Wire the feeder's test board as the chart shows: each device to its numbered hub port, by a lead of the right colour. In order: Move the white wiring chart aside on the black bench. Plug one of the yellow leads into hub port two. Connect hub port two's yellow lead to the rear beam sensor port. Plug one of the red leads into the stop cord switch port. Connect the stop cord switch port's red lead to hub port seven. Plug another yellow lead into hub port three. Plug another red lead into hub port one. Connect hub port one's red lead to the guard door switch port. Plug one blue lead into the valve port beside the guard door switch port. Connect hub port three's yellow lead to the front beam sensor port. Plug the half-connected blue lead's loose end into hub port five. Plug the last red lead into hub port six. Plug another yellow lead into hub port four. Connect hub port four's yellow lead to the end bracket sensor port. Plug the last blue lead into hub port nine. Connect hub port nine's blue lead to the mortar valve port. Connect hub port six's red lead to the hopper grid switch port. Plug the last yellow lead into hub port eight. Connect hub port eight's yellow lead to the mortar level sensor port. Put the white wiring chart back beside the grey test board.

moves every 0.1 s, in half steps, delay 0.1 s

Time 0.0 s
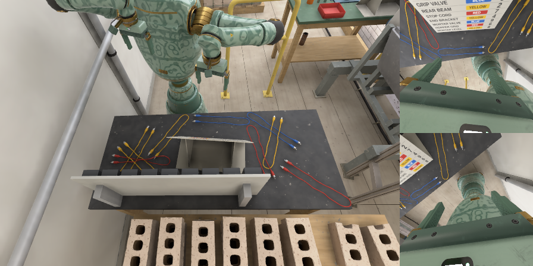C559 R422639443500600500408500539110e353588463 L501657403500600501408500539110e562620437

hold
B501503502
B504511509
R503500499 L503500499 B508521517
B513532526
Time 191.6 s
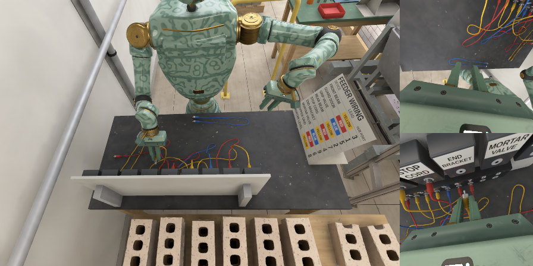C559 R437696335499586450400500502013e411692414 L554668377466594502406466506026e617628432

R499498482
hold
hold
hold
hold
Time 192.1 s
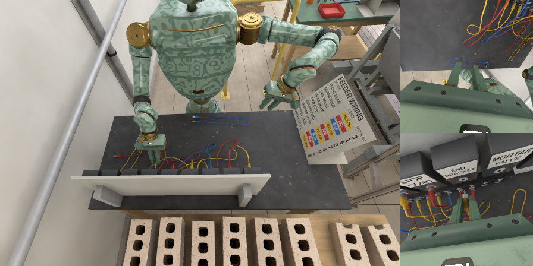C559 R438696331500586449400500500013e410690411 L554668377466594502406466506026e617628431

hold
hold
hold
R500500500
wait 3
R499498493
R497498488502500501500
R497498486
R498500488
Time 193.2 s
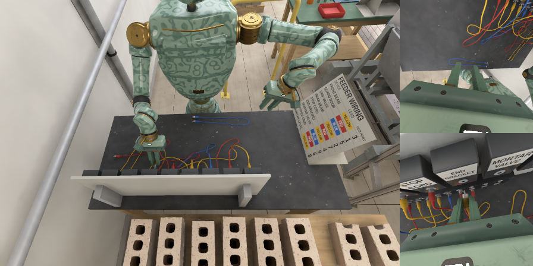C559 R437696329500586450400500501013e410689410 L554668377466594502406466506026e617628431

R499500487
R498498484
R500498480
R501498478
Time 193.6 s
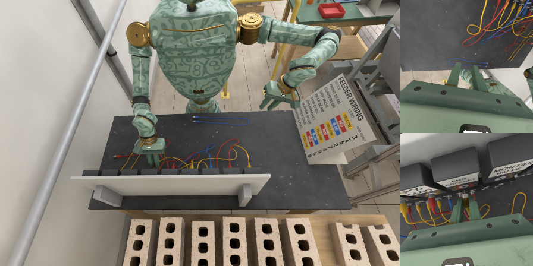C559 R437696326500587450400500501013e410687408 L554668377466594502406466506026e617628431

R500498476
R500498474
R501498477
hold
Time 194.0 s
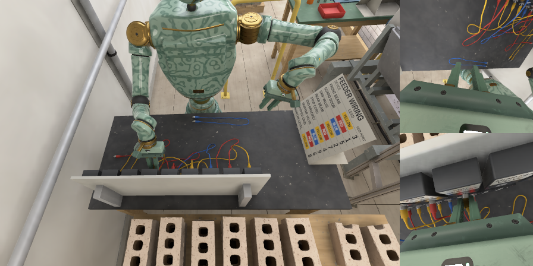C559 R437696322499587451400500501013e411685405 L554667378466594502406466506026e617628432

hold
R501500494
R500500500496500498513
R500500500496500498500
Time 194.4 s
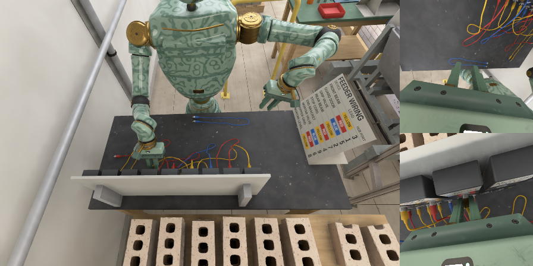C559 R437696322499587452400499501013e411685405 L554667378466594502406466506026e617628432

hold
hold
R500496504
R500492509
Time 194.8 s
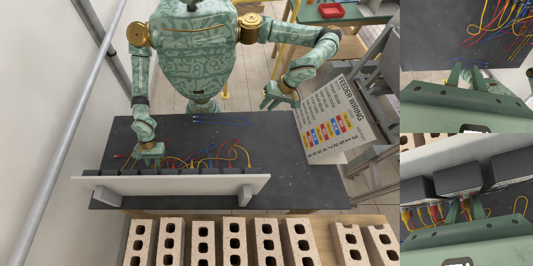C559 R437696322500587450400500501026e411685405 L554668377466594502406466506026e618628431

R501484518
R499472537493500501500
R499462556487500501500
R504458571478500501500
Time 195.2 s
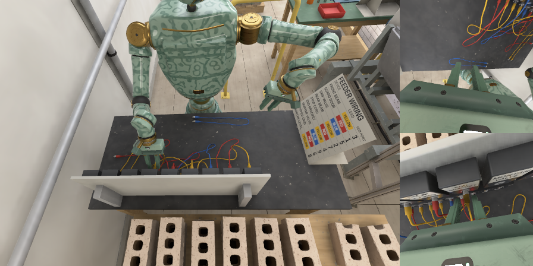C559 R437693326500586448400500501026e411687407 L554668377466594502406466506026e617628431

R513462571474500500504
R532476542
R553492503500500500500e537496485
R573506466517500501500
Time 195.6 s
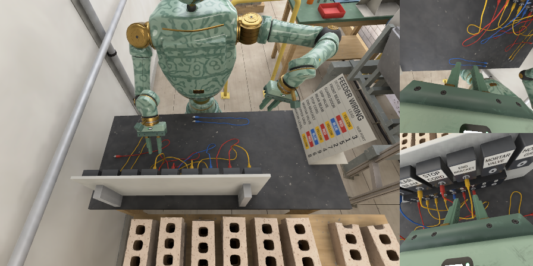C559 R439686338500577436400501501030e411693416 L554668377466594502406466506026e617628431

R581512448524500500500
R566510454522498501500
R543506471515498500500
R521502487
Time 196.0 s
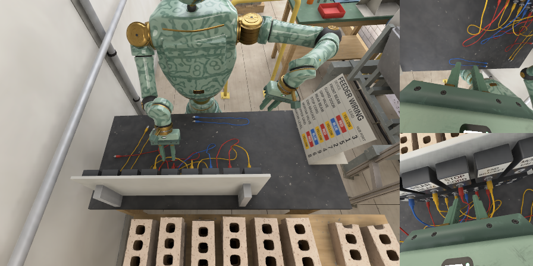C559 R455688330499585447400500501030e424687406 L554668377466594502406466506026e617628431

hold
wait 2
R500500500
hold
hold
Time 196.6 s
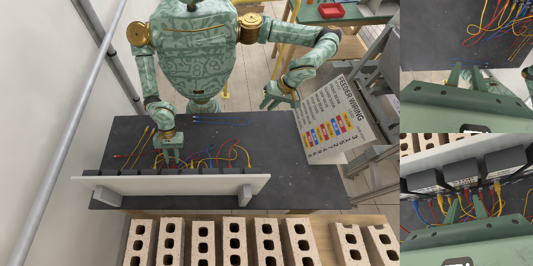C559 R458688328500587450400500500030e427685404 L554668377466594502406466506026e617628431

hold
R499506493500500500496
R498516484
R497524477
R498530475
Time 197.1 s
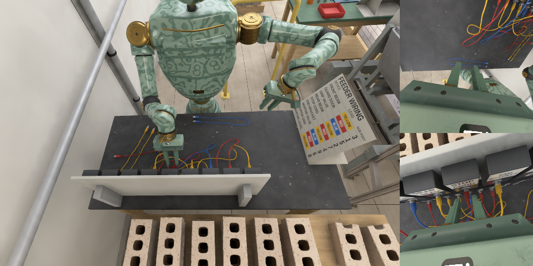C559 R457690326500587450400500500026e426684403 L554668377466594502406466506026e617628431

R498528480
R498524488
R500512496
R500504500
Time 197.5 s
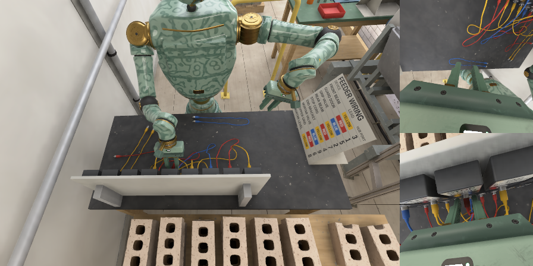C559 R457696322500587450400500500026e423683402 L554668377466594502406466506026e617628431

hold
R499500502500502500474
hold
R500500500500500500500
hold
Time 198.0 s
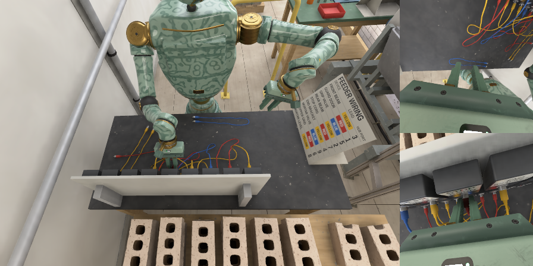C559 R457696322499587450400500501014e423683402 L554668377466594502406466506026e617628431

hold
hold
R502500496
R503500493
R502500490
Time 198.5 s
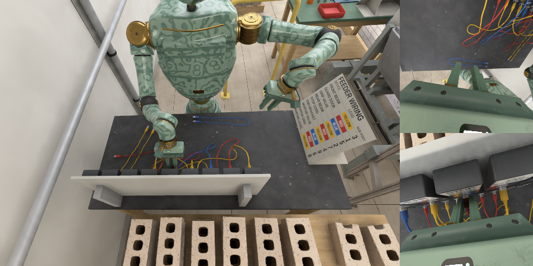C559 R457696322499587450400500501013e423683402 L554668378466594502406466506026e617628431

R503500488
hold
hold
R501500492494500498500
R502500494492500499500
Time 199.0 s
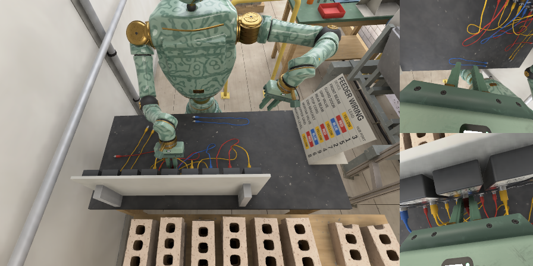C559 R457696322499587451400499501013e423683402 L554667378466594502406466506026e617628431

R502500496492500499500
R503500497492498499500
R502500494494498499500
R503500493
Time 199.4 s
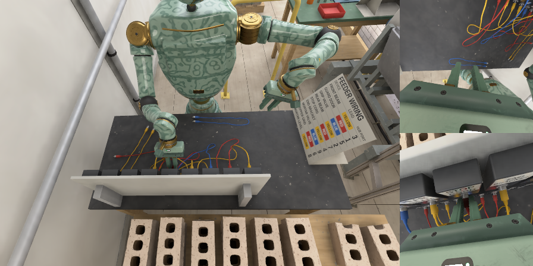C559 R457696322500585447400500501013e421684403 L554668377466594502406466506026e617628431

R502500490
R503500488e492492492
hold
hold
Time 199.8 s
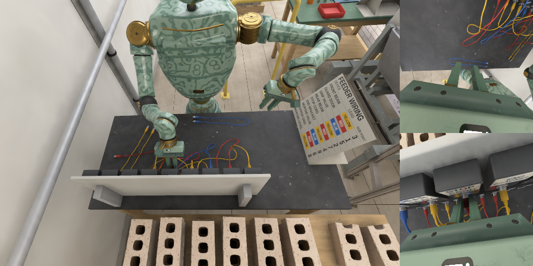C559 R457696322500585447400500500013e421684403 L554667378466594502406466506026e617628431

hold
R502500494
R503500499496500498513
R504500502
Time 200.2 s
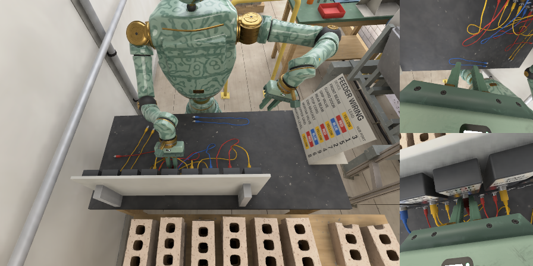C559 R457696322500584446400500500016e420684403 L554668377466594502406466506026e617628432

hold
hold
hold
R499492506
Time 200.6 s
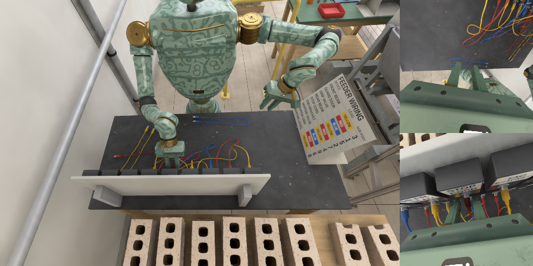C559 R458697322500584446400500500026e420684403 L554668377466594502406466506026e618628431

R500484515
R500466526
R500448535
R502430536
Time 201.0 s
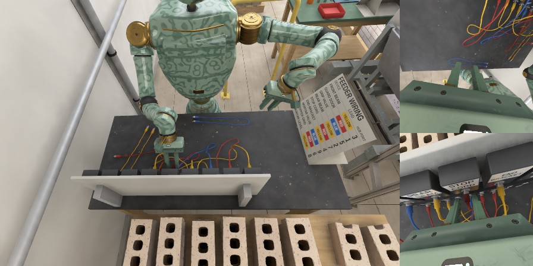C559 R457691326500584445400501500026e421685404 L554668377466594502406466506026e617628431

R502422531
R500432524
R500452515
R499476508
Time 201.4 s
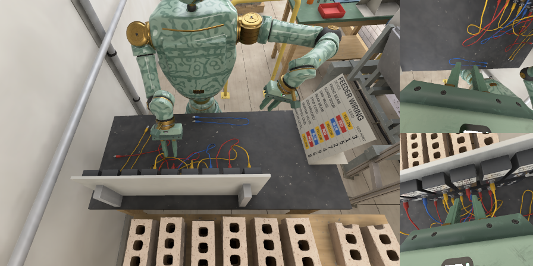C559 R458677332501584445400501500026e431684404 L554668377466594502406466506026e617628431

hold
R500498500
hold
hold
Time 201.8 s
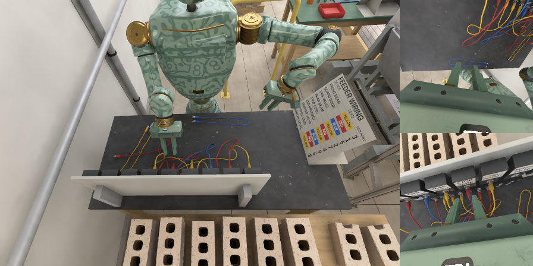C559 R457675332500584445400500501026e435684404 L554668377466594502406466506026e617628431

B499505500
B499514500
B498525500
B497533500
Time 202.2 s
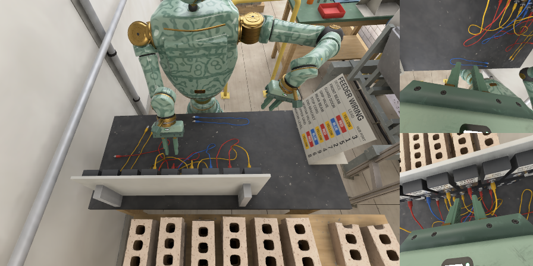C559 R459675332500584445400501501026e438683404 L555667378466594502406466506026e620628432

B496539499
B495542499
B495543500
B496541500
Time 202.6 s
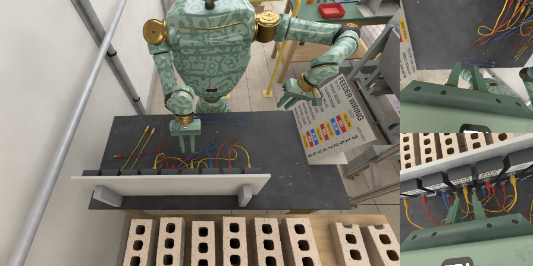C559 R475675334500584445400500501026e453683405 L572668379466594502406466506026e635628433

B497535500
B497527500
B498517500
R495500502500500500500
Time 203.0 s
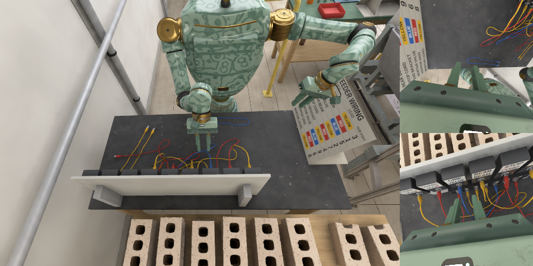C559 R491675335500584445400500501026e468683407 L588668380466594502406466506026e650628435

hold
hold
hold
hold
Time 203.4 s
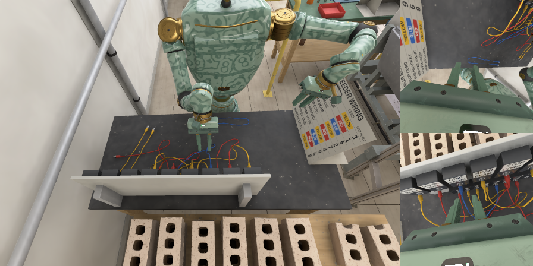C559 R492675335500584445400500501026e470683407 L588668380466594502406466506026e652628435

B499498500
B496491500
B491480500
B487470501
